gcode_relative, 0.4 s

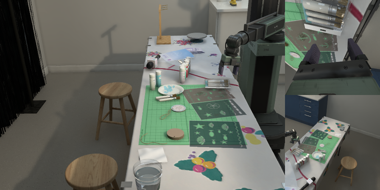R 476 -378 852, 3 -12 -99, -26 96 -13, 80. Base. Camera 2231 -740 1551, -90 -8 -43, -6 100 -5

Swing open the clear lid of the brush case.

G91 G1 X0.0 Y-0.1 Z-40.5 A0.1 B0.0 C0.0 S80.3
